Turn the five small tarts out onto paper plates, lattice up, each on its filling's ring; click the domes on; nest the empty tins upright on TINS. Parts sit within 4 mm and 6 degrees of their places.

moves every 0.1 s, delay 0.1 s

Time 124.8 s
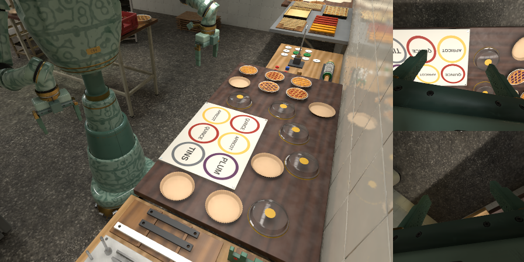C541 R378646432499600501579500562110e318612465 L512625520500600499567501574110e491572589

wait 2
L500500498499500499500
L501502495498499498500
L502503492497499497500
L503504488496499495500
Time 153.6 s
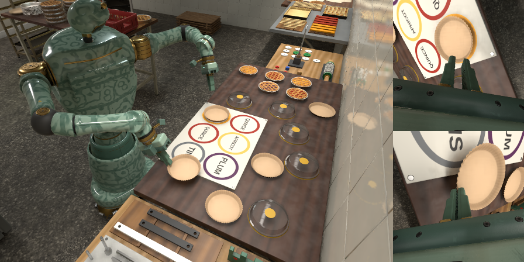C541 R475683420548587488584450478002e378628417 L520665520515587452474550583014e486626614

R520497550500482500500
R519500550500482499500
R519503549500483499500
R518505548500483500500
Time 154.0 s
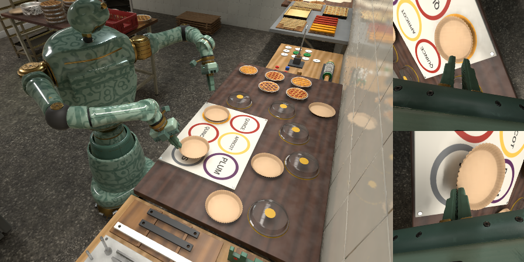C541 R484682442550587501587450502002e388629425 L520665520515587452474550583014e486626614

R517506545500484500500
R515507539500487499500
R511506531501489499500
R507504521500492500500
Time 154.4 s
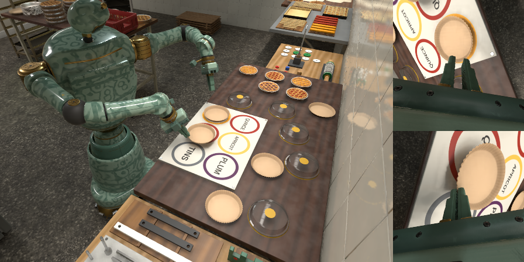C541 R492685460548587512584450521002e396631434 L520665520515587452474550583014e486626614

R505503513500495500500
R502501506
R500500502
hold
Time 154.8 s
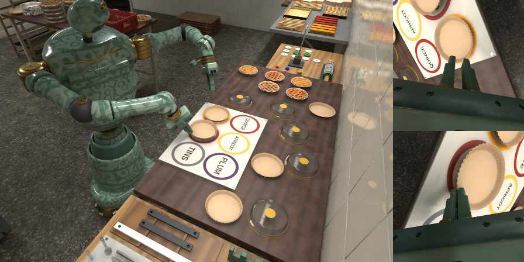C541 R494686465547587515583450526002e398632436 L520665520515587452474550583014e486626614

hold
R500502501500500499500
R500505501500500498500
R500508501500500498500
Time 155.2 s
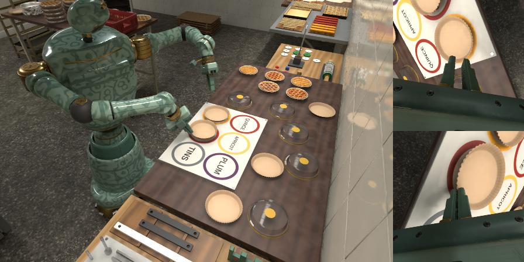C541 R494688465549586515582449526002e398633436 L520665520515587452474550583014e486626614

R501508501501500498500
R501507501
R500503500500500499500
R499503500
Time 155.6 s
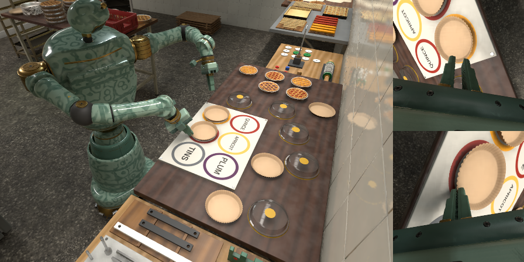C541 R494690465551585516581447526002e397635436 L520665520515587452474550583014e486626614

R499503500500500501512
hold
R500502500
hold
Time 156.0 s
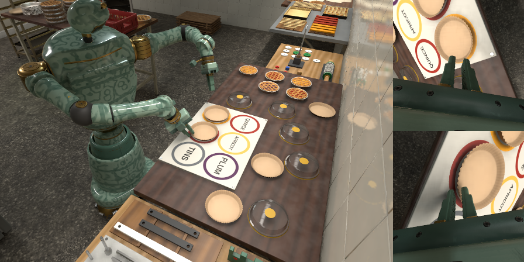C541 R494690465550585516581447526013e398635436 L520665521515587452474550583014e486626614

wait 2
R498499499
R495495498
R492487493500501500500
R489481486500503500500
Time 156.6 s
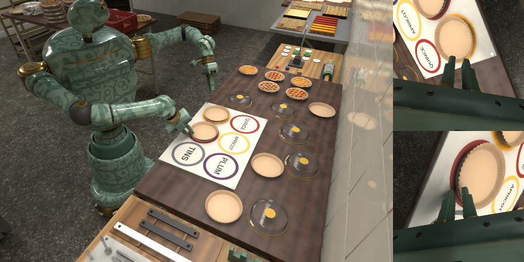C541 R493689465550585516581448526014e396634433 L520665520515587452474550583014e486626614

R486482477500505501500
R484485469499507501500
R484492466499508501500e483496482
R486499468500508502500
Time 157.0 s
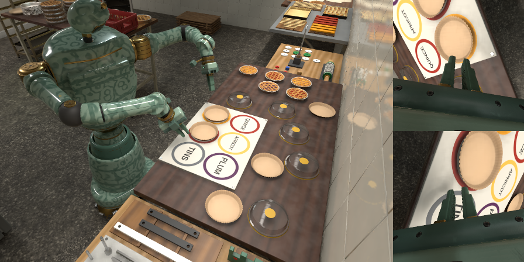C541 R487682454551586511583448519014e389629425 L520665520515587452474550583014e486626614

R490504476500506502500
R494505485500504501500
R497503493
hold
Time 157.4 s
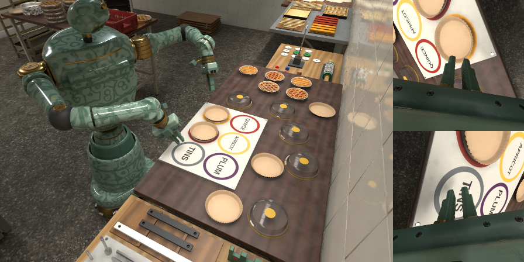C541 R483683445550586507586450512014e385630423 L520665520515587452474550583014e486627614

hold
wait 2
B502499501
B504498502
B506497504
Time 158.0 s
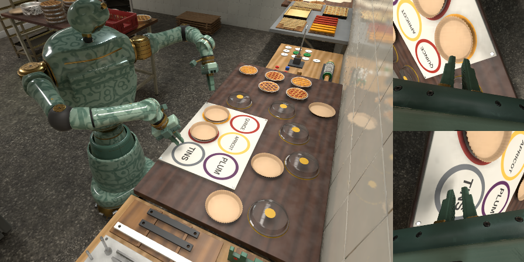C541 R483683444550587507586450512014e386630422 L520665520515587452474550583014e486626613

B507497505
B509496506
B511495507
B513494509
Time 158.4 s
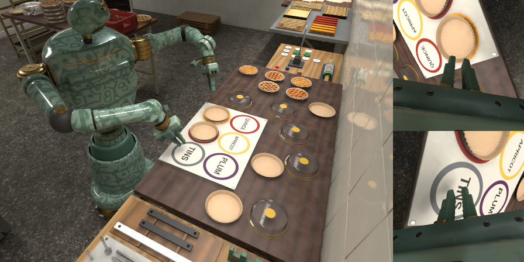C541 R486683442550587508585450513014e389630418 L522665519516587453472550582014e486626611

B515493510
B517493511
B518492511
B519491512
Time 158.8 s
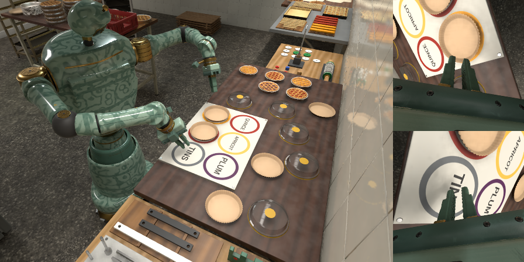C541 R490683439549587509585450516014e395630411 L524665516517587453470550581014e485626608

B520491513
B522491514
B523490515
B525489516
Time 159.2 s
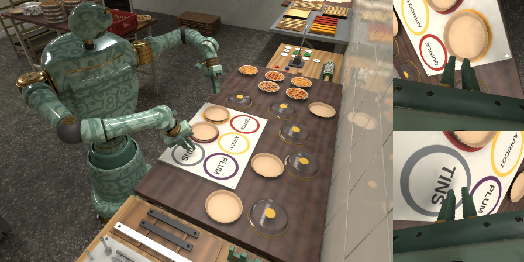C541 R497683434549587511584450519014e403630402 L527665513519587454466550580014e485626602

B526488517
B526488517
B526488517
B527488518
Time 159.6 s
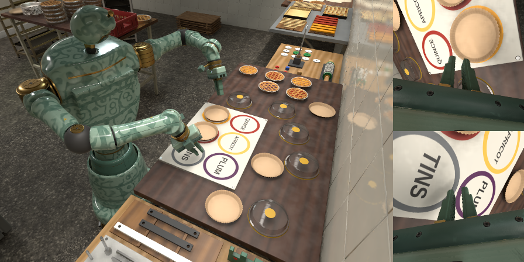C541 R505683428548587514583450524014e413630392 L531665509521587455462550578014e485626596

B528488519
B529488518
B529487518
B529487519
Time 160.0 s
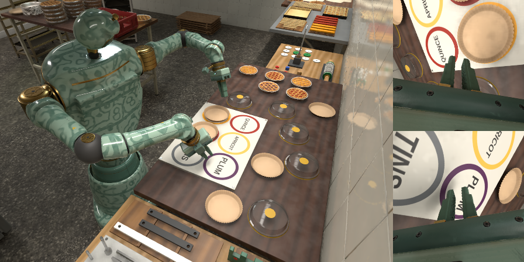C541 R515683423547587516582450528014e425630382 L536665505524587456458550576014e485626589

B529487519
B528488518
B528488518
B528488518
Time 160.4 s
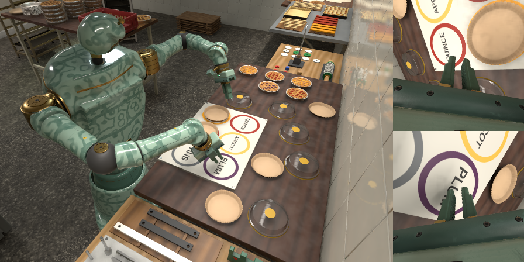C541 R524683418546587519580450533014e437630372 L542665501526587458454550573014e485626583

B528488518
B527488517
B525488517
B524489516
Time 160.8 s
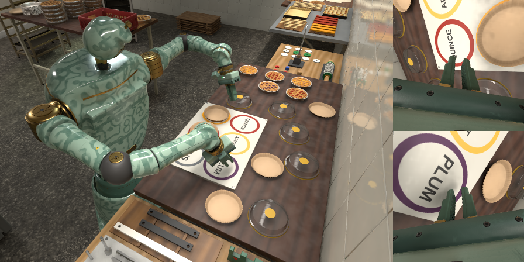C541 R534683414545587522578450537014e449630363 L547665498528587459450550571014e486626576

B524490515
B523490515
B522490514
B520491513
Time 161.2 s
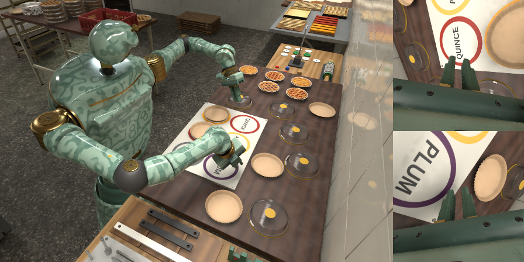C541 R543683411544587524576450541014e460630357 L551665496530587461447550568014e487627571

B518492512
B517492511
B516493510
B514494509
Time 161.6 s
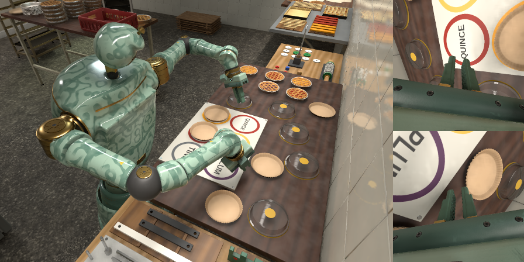C541 R549683409543587525575450543014e468630352 L555665494532587462444550566014e488626567

B512495508
B510495507
B508496505
B506497504
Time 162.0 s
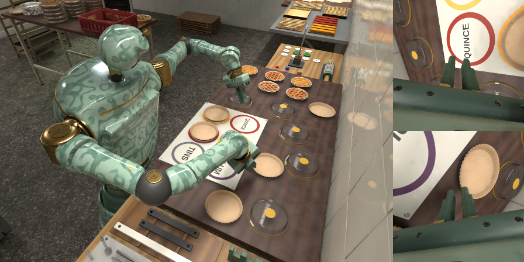C541 R553683408543587526574450545014e473630349 L557665493533587462443550565014e488626564

B505498503
hold
hold
hold
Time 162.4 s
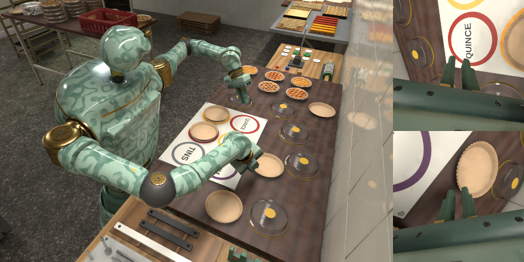C541 R555683407542587527574450546014e474630348 L558665492533587463442550565014e489626564

hold
hold
R501504501
R503508504
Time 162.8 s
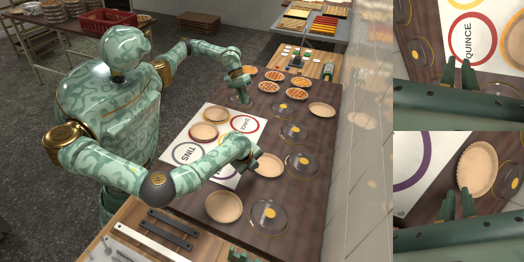C541 R555683407543587527574450546014e474630348 L558665492533587463442550565014e489626564

R505513506500499500500
R507517507
R506516506
R505513505
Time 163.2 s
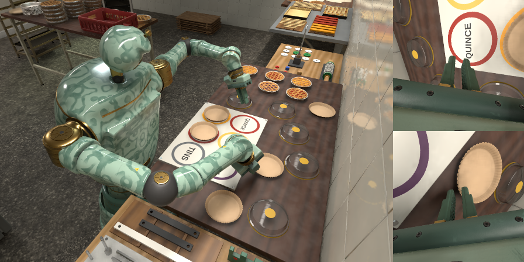C541 R557690410542587527573450546014e476634353 L558665492533587463442550565014e489626564

R504509503
R502504502
R500501500
R500501500500500500497
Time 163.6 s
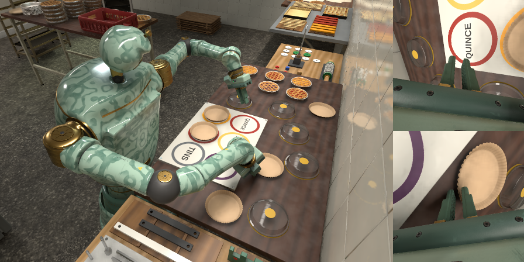C541 R559693411542587527573450546014e477636355 L558665492533587463442550565014e489626564

hold
R500501500500500500497
R500500500
R500499500500500500497
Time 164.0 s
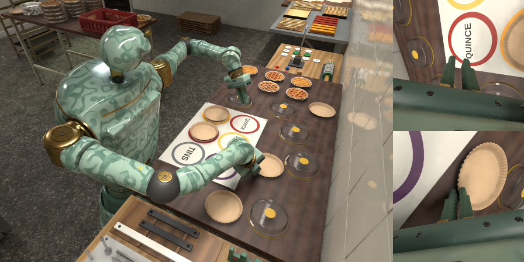C541 R559693411542587527573450546006e477636355 L558665492533587463442550565014e489626564

hold
hold
R499500500
hold
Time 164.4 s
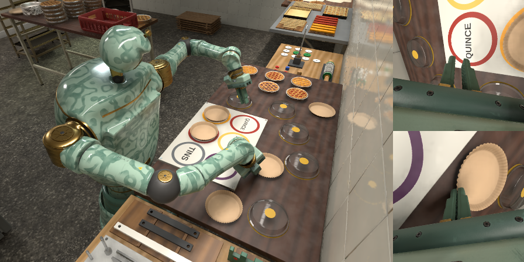C541 R559693411542587527573450546001e477636355 L558665492533587463442550565014e489626564

hold
R499496500
R499491501500499500500
R496485505500497500500
R490482510500495500500
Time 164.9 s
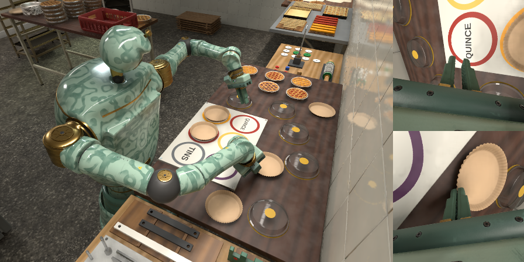C541 R558690412542587528572450548001e477634354 L558665492533587463442550565014e489627564

R482482520500490500500
R475485529500484500500
R468491537500480500500
R464499541500478500500
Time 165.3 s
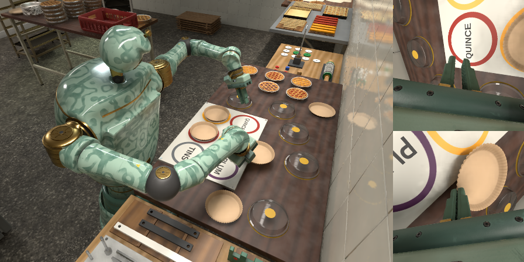C541 R548684424535587536560450562001e477631354 L558665492533587463442550565014e489626564

R467504538500479500500
R472507531500483500500
R480506522500488500500
R487504514500492500500
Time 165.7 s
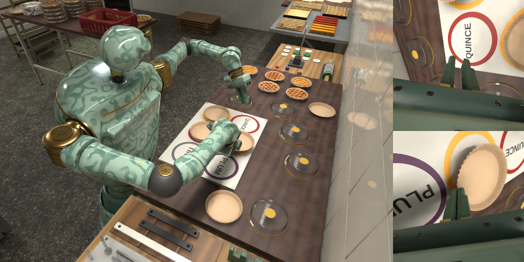C541 R536686437525587543542450576001e478632357 L558665492533587463442550565014e489626564

R494502506
hold
hold
hold
R499504500
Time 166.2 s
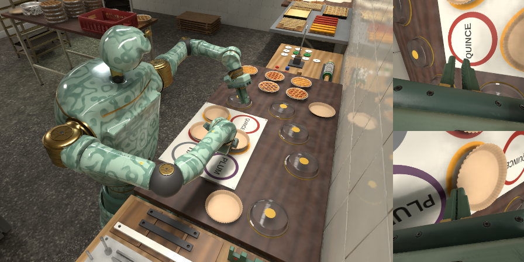C541 R535687439523587544540450577001e478633358 L558665492533587463442550565014e489626564

R499508499
R500508499
R500507500
hold
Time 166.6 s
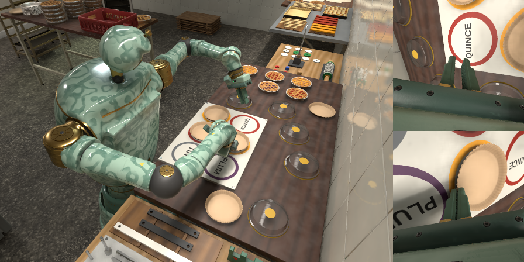C541 R535690439523587544540450577001e478635358 L558665492533587463442550565014e489626564

R499501500500500500513
hold
hold
hold
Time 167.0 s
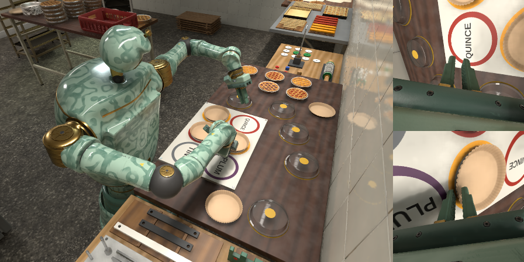C541 R535690439523586545540450577013e478635358 L558665492533587463442550565014e488626564

R499502499
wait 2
R498499497
R497496495
R496490492
R495484489
R492481482500502500500
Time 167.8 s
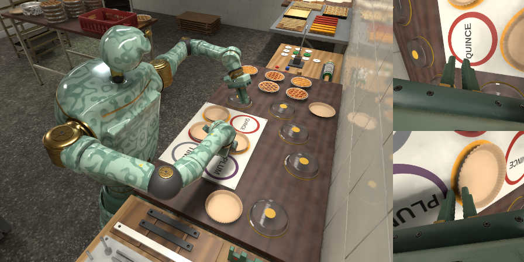C541 R534687437523587544540450577014e477632354 L558665492533587463442550565014e489627564

R490480473500504500500
R487483465500506500500e484493467
R485486459500508500500
R484490454500509500500
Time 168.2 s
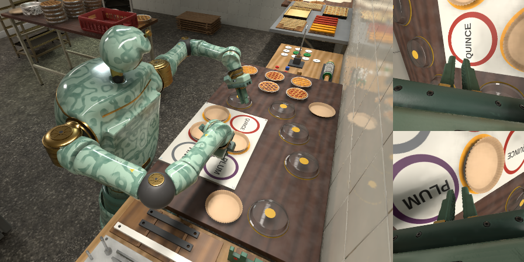C541 R529680424527587542546450574014e470628340 L558665492533587462442550565014e489627564

R484492452500510500500
R484495451500510501500
R484497451500510501500
R483500450500511500500
